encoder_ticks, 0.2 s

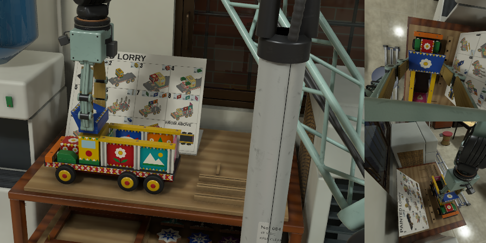R joints -45 44 77 0 59 135, 669 650 194, 0 1 -100, 100 0 0, 103. Torso joints 154. Camera -606 243 756, 91 12 -40, 15 -99 4
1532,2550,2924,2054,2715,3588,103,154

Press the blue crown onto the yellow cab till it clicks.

1532,2554,2929,2053,2706,3588,95,154
